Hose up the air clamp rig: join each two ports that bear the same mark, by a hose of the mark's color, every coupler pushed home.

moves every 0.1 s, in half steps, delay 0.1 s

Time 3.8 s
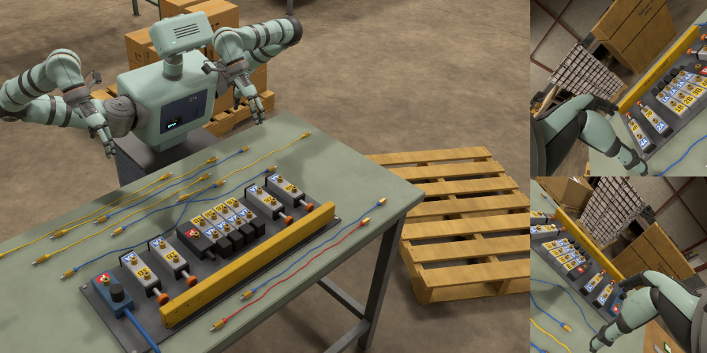C539 R401683509500600500567500426080t513490603i518589604m503590605e328679550 L491689557500600500433500574081t513510603i518411604m503410605e522658633

hold
hold
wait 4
Li499500500m500508500
Li497500500m500529494
Li496500500m501547476
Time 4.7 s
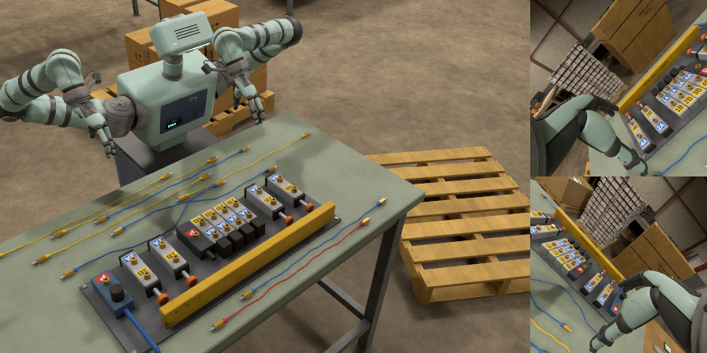C539 R401683509500600500567500426080t513490603i518589604m503590605e329679550 L491689557500600500433500574081t513510603i517411604m503415605e522658633

Li496500500m502543464
Lm502525467
hold
Lm500502492
Lm500501495
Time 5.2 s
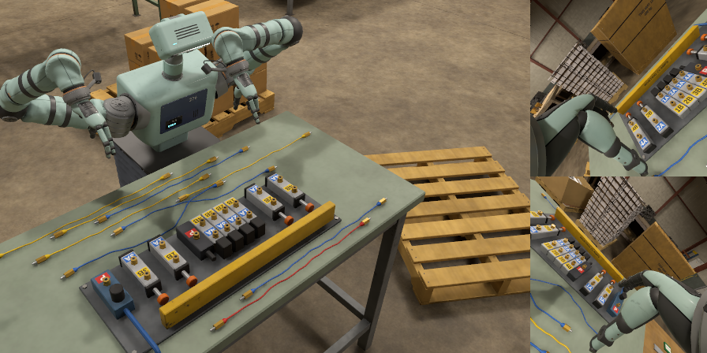C539 R401683509500600500567500426080t513490603i518589604m503590605e329679550 L491689557500600500433500574060t513510603i513412604m505463567e522658633

Lm500500496
Ri499500500m500492500
Ri497500500m500471494
Ri496500500m501453476
Ri496500500m502457464
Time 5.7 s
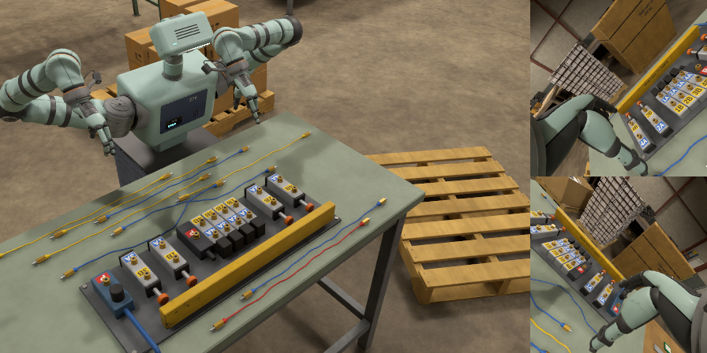C539 R401683509500600500567500426078t513490603i516589604m503571603e329679550 L491689557500600500433500574060t513511603i513412604m505464563e522658633

Rm502475466
hold
hold
Rm500500495
L503496503
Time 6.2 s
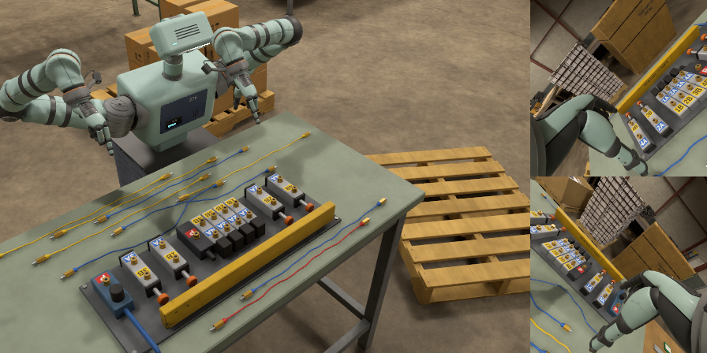C539 R401683509500600500567500426060t513490603i513588604m505536565e329679550 L491689557500600500433500574060t513511603i513412604m505464562e522658633

L523496502501502496500
L568498502504506490500e536536502
L624502506508508483500e560564508
L677512518513506474500e572582524
L709524539520500469500e571592531
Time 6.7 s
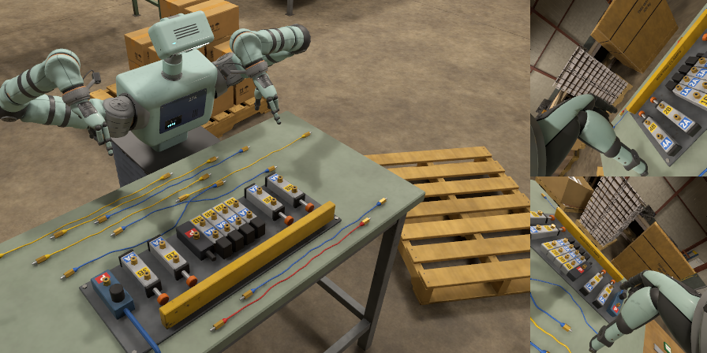C539 R401683509500600500567500426060t513489603i513588604m505537562e328679550 L512689557510599504437503577060t513511603i513412604m505464562e529665634

L712532563527496467500e565594542
L684532579529492470500e551578543
L636526576528490477500e532562536
L578516551519494485500
L530504521
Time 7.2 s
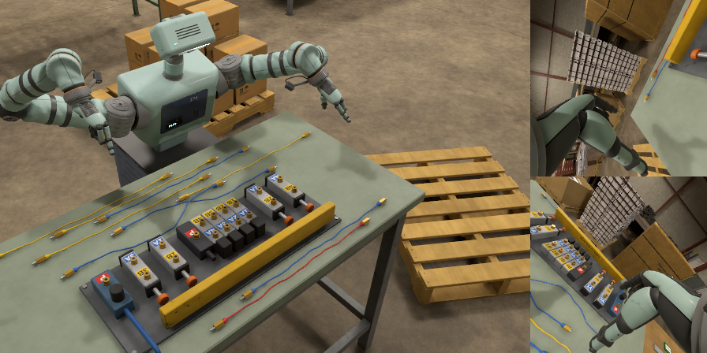C539 R402683509500600500567500426060t513489603i513588604m505537562e328680550 L560698575532590528434500575060t513511603i513412604m505464562e544687645

hold
hold
hold
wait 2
L499496504
L497494506
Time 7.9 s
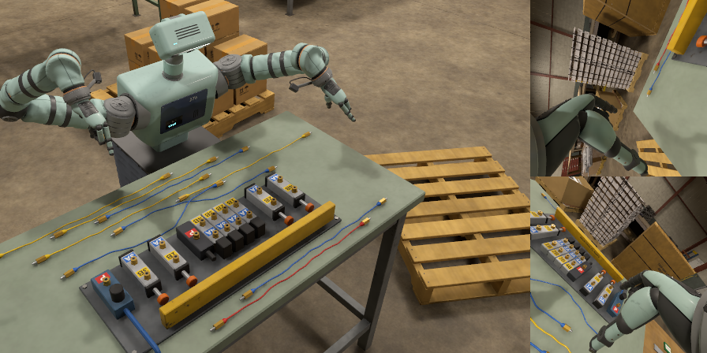C539 R401683509500600500567500426060t513489603i513588604m505537562e328679550 L562698576534589530433500575060t513511603i513412604m505464562e545688647

hold
hold
hold
R527504494496500504500t500505501i500494501
R559510485492500509500t500511501i500489501
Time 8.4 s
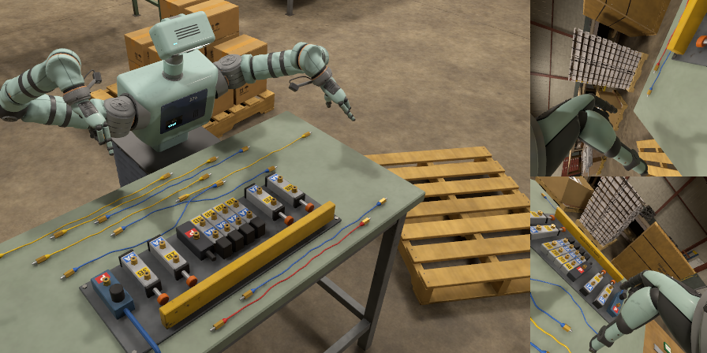C539 R402683509500600500567500425060t513490603i513587604m505537562e328679550 L562697576534589530433500575060t513511603i513412604m505464562e545688647

R588518474488500513500t500512501i500488501
R606524466485500516500t500513500i500492499e636560351
R616526464483500517500t500512500i500492499e645542389
R620520471481500518500t500512500i500490500e643522424
R619520472481500518500t500512500i500488500e635508451
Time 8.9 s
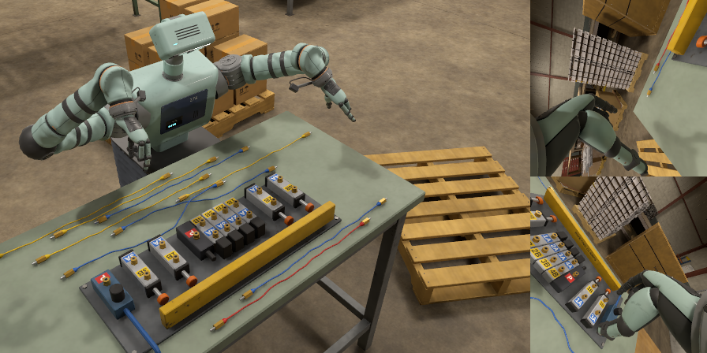C539 R429690499485598488567501425034t513507605i513571605m505537562e356689520 L562698575534589530434500575060t513511603i513412604m505464562e545688647

R616522472480500520500t500511499i500490499m500500499e626504470
R609522471481500518500t500499500i500499500m500499500e618506482
R599522470484498515500t500501500i500499500e603504493
R578518476487498512500t501509499i501489498
R554512484488500508500t502526493i503473491m500500498
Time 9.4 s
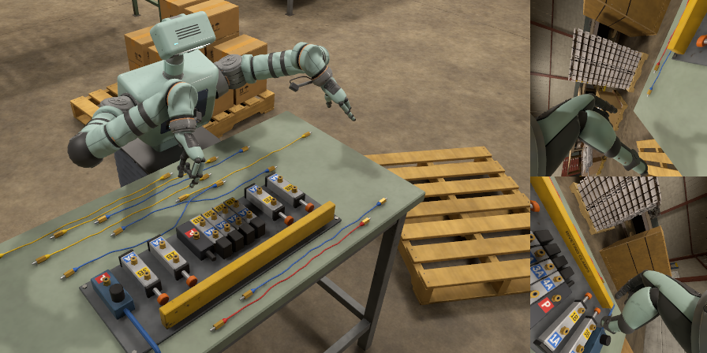C539 R458696490469591474567501425021t513515604i513562605m505536562e389689512 L562698576534589530433500575060t513511603i513412604m505464562e545688647

R527504494t500502500i500498500m500501500
R506498500t499493501i499510502
hold
hold
hold
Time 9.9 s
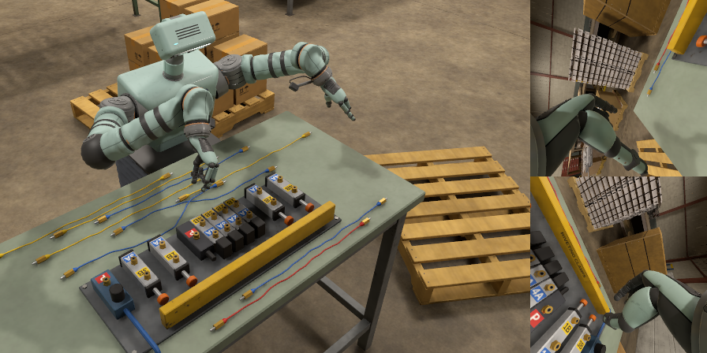C539 R464697488467589470566500425016t513519604i513560605m505537562e397691512 L562697576534589530433500575060t513511603i513412604m505464562e545688647

hold
R497494503
hold
hold
R497496503
R497496503
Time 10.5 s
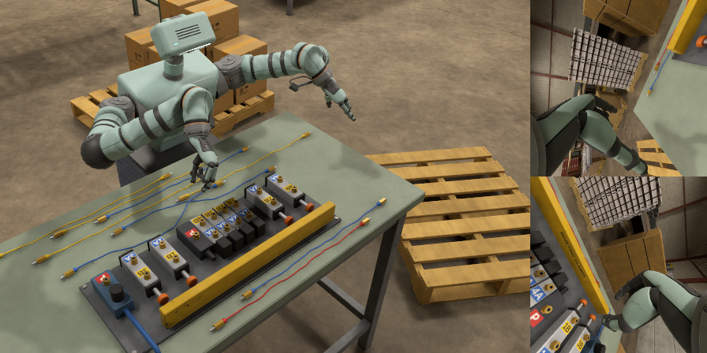C539 R464697488467589470566500425018t513518604i513561605m505537562e397691512 L562698576534589530433500575060t513511603i513412604m505464562e545688647

hold
R499504501e500498500 L499504501
R500520500501500501500e496496499 L500520500501500501500e503502500
R501540499e493506496 L501540499e502506504
R503544497e491510495 L503544497e503514505
R500534500e496512496 L500534500500500500500e504516501
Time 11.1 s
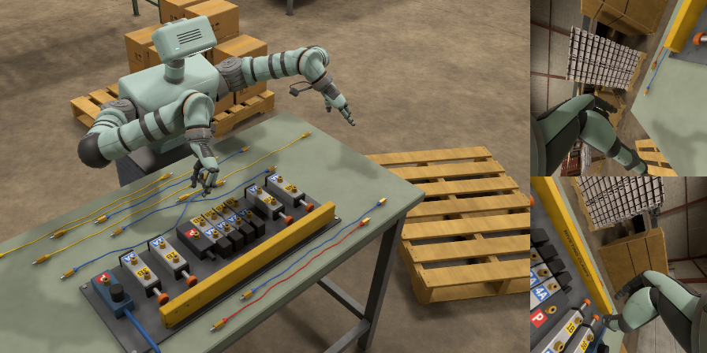C539 R464703488466589470566501425018t513518604i513561605m505537562e395690512 L562703576533589531433499575060t513511603i513412604m505464562e546689648

R497528503e500522494 L497526503e505524497
R497532503e501528493 L497530503e507530495
R497534503500500500500e501530493 L497534503e508532497
R495520506e501522496 L496522504e504526498
R492500509499500499500e500512500 L493500507499500499500e500514500
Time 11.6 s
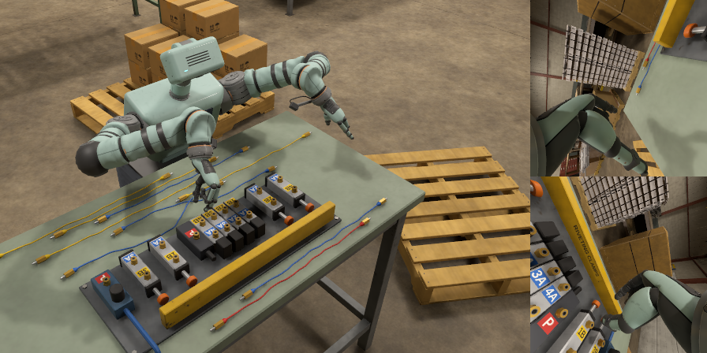C539 R465714487466589470567501425018t513518604i513561605m505537562e393696511 L563715575533589531433499575060t513511603i513412604m505464562e548695650

R493490507e501504501 L492490509
hold
hold
hold
R503504497 L504504496i500501500
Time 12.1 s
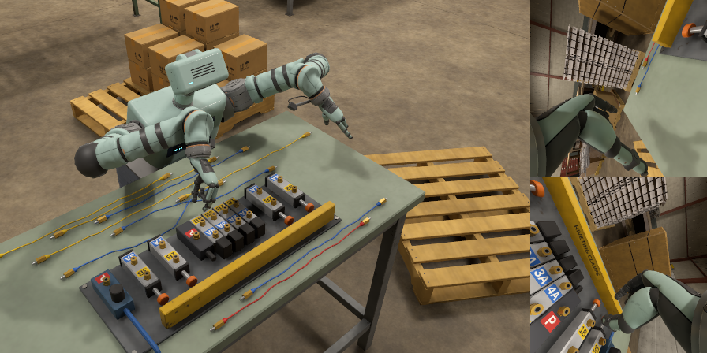C539 R464714489467589470567500425018t513518604i513561605m505537562e392697511 L562714577534589530433500575060t513511603i513412604m505464562e547696650

R516510482499500499500 L517510481497500497500t500494501i500506501
R535520464496500496500 L533518463494500495500t500489501i500511501
R552530445491500492500 L551530443493500493500t500488501i500510500
R564540428490500491500 L564538428490500491500t500487500
R571544421490500491500 L571542421488500489500t500488500i500507499
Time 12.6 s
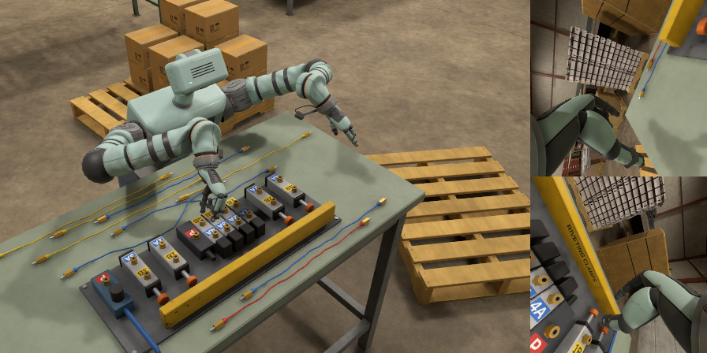C539 R471718480469589467566496425018t513518604i513561605m505537562e398701509 L569719568536589527433504574045t513501605i513424606m505464562e549701644

R572544420488498489500 L572542420488500489500t500488500i500510500
R571546421488498489500 L571546421490500491500t500488500i500511500
R567552425 L567550425493500493500t500495500i500504500
R553566443500500503500 L555562442501502501500t501481496i501518496m500500498
R539574460509500511500 L540572458510502507500t500501500i500503500m501500500
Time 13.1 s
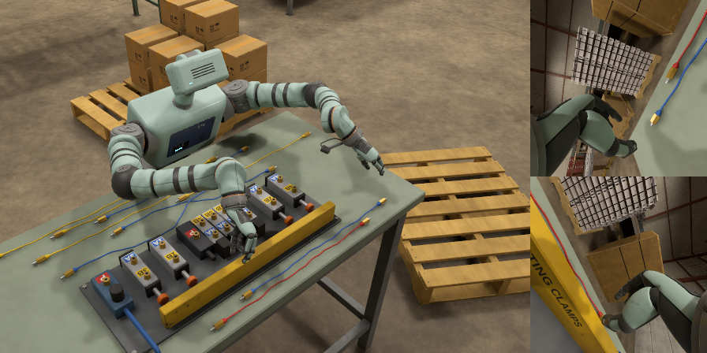C539 R491732458475589461566486426018t513518604i513561605m505537562e416713508 L589732546541589521433514573023t513485605i513436606m505464562e547713626

R523566475513498512500 L523568475515500511500t500496499i500506499
R509552490513498512500 L508552488513500512500t499505501i499494501m500500501
R501528499507500507500 L500528497507502507500
R497506503501500501500
L496498504500500500500
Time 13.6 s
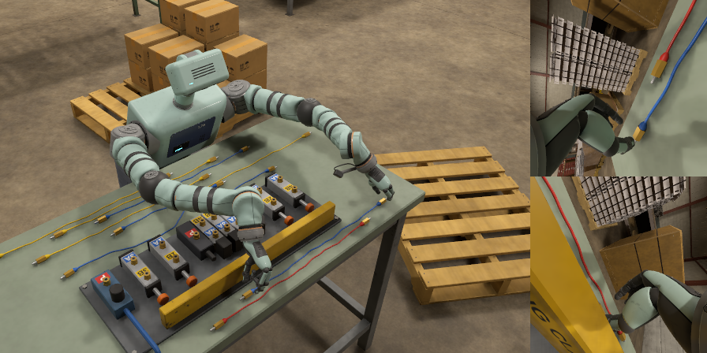C539 R497748451466589470566500425018t513518604i513561605m505537562e430720513 L596748539533589530433500574016t513481604i513440605m505464562e541720613

hold
hold
hold
hold
hold
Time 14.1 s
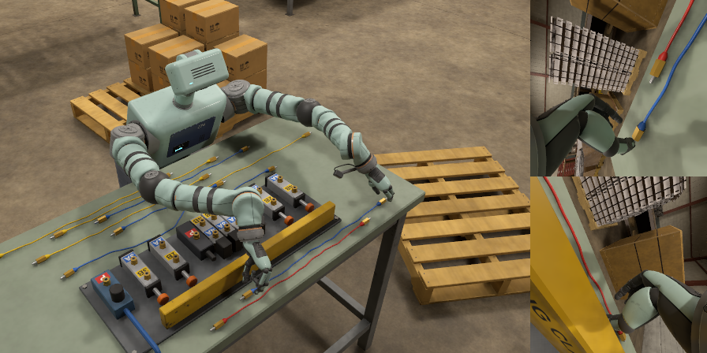C539 R497748451466589470567500425018t513518604i513561605m505537562e430720513 L596748539533589530433500574018t512482604i513439605m505464562e541720613

hold
hold
R495498506 L495496506
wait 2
L496498502
hold
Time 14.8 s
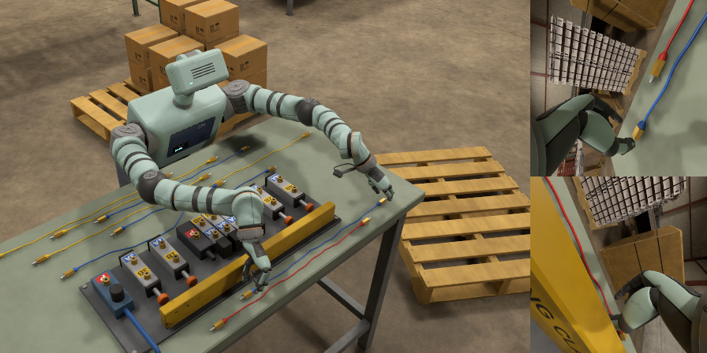C539 R497748452466589470567500425018t513518604i513561605m505537562e429720512 L595748539533589530433500574018t512482604i513439605m505464562e541720613

R497500503t500503500i500498500 L496500504t500498500i500502500
R497516503t500505500i500496500 L493518505t500495500i500504500
R496532504 L493534505i500504500e503516500
R496530502t500504500i500496500 L495532503t500496500i500504500e501514499
R496520502t500504500i500496500e507508501 L497520503t500497500i500504500
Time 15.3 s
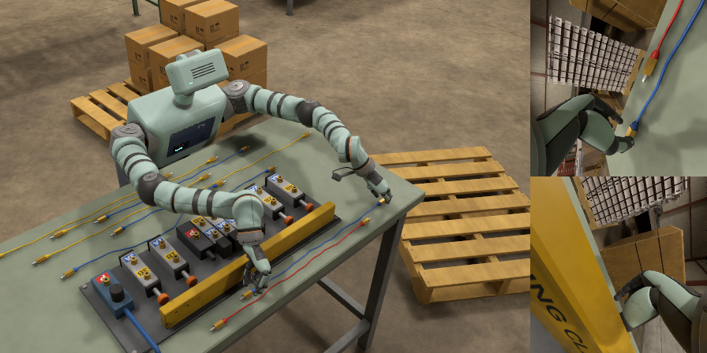C539 R497752452466589470567500425013t513521604i513558605m505537562e428722512 L595752539533589530433500574013t513478604i513442605m505464562e542721614

R496508504i500496500 L497508503t500497500i500504500
Rt500503500i500496500 Lt500497500i500504500
Rt500503500i500496500 Lt500497500i500505500
Rt500504500i500495500 Lt500497500i500505500
Ri500495500 Lt501497500i501506500
